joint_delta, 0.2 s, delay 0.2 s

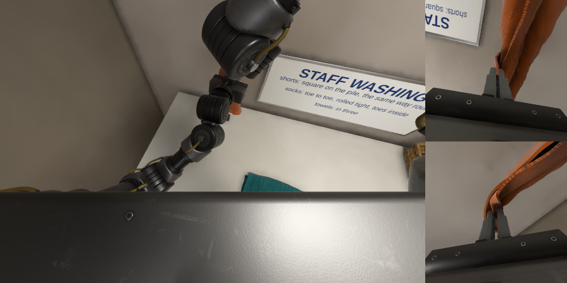R joints 130 -9 -132 122 -84 -55 -11, 611 -60 587, 98 10 -15, -17 44 -88, 7. L joints 23 -7 -53 109 38 -53 -11, 579 -87 415, 88 -41 -22, 42 91 0, 3. Torso joints 942. Base. Head 0 63. Camera 114 0 818, 45 0 -89, 0 -100 0

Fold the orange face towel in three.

R500500498502497499505499 L500499499499502500498501 B500500493 E499500
